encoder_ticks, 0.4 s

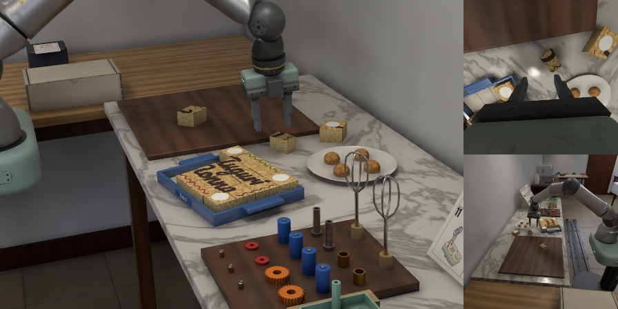R joints -11 51 -43 85 45 61 49, 624 -147 880, 6 9 -99, 100 -8 6, 55. Torso joints 488. Base. Camera 112 -1574 1441, 26 89 -38, 95 -30 -5
1927,2623,1556,3016,2563,2737,2604,55,488,0,0,2048

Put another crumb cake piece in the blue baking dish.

1989,2736,1586,2770,2665,2821,2925,60,488,0,0,2048
